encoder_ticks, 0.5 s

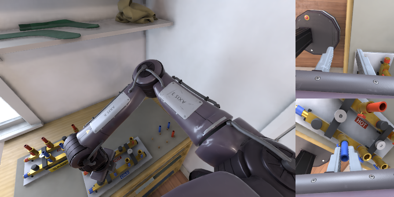R joints 95 5 -118 103 -71 -7 147, 388 -24 148, 11 -14 -98, 63 -75 18, 14. L joints 100 55 -121 135 -69 -12 74, 307 198 184, 0 -1 -100, 100 -4 0, 46. Torso joints 856. Base. Camera 124 -46 764, 61 -43 -67, -57 -82 0
3129,2110,703,3221,1243,1969,3719,14,3182,2676,675,3583,1258,1913,2889,46,856,0,0,2048

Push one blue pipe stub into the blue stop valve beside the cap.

3107,2203,707,3216,1324,2008,3617,0,3183,2677,676,3581,1258,1915,2886,46,856,0,0,2048
